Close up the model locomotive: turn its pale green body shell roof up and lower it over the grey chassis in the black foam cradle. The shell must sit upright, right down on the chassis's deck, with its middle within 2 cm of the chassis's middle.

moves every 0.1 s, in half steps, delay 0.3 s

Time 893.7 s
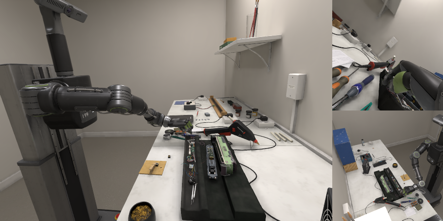C515 R527585447555583488581444484000t512552608i524547607m506552563r488547556l474545551e454523393

R492502500t502507498i500493498m500499503r500499503
R492498500t502499502i497509503m500499508r500499508l500498506
R493494501i497508503
R493484501i496505502
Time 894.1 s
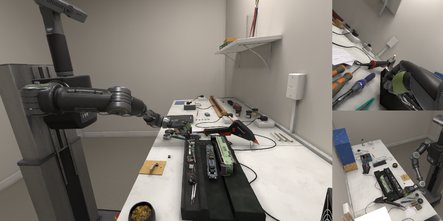C515 R526586448555583488581444484000t512544611i525556610m506551563r488547557l474545552e454524393

R496472501t501499501i497500500
R500460492t501501500i499497499
R505452479i499497499
R511450468i500497499
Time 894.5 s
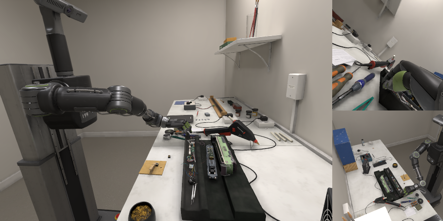C515 R524585448555583488581444484000t514544613i522562612m506550570r488547564l474543558e455524392

R515450458t501501500i499500500
R516458459i499500500
R512468469
R505480482t501501500i499498500
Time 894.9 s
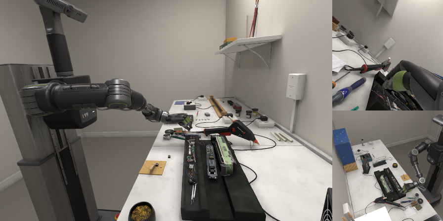C515 R526576444555583488581444484000t515545613i521558611m506550571r488547564l474543558e456517387

R502490490i500498500
Ri500497500
Rt503515494i502489496m500500499r500500499
Rt505530485i504476489m500500497r500500497l500500498
